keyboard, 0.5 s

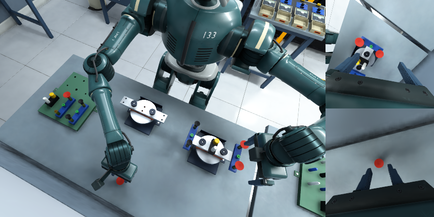R -120 695 69, -11 97 -19, -90 -2 43, 45. L 310 541 97, 1 100 1, -11 1 -99, 110. Base. Camera 757, 5 89 46, 100 -6 0

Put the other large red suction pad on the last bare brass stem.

R> d1 f16 s7
